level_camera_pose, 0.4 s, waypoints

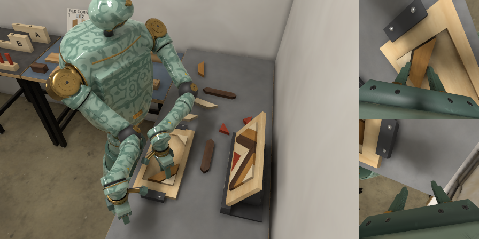R -202 968 454, -1 100 0, 42 1 -91, 60. L -59 1024 665, 9 98 -15, -50 18 85, 43. Base. Camera 1063, 0 72 69, 100 0 0
R450742364499600500542501409060 L485756416509598485450518585043 B500500500

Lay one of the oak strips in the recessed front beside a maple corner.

L486756415
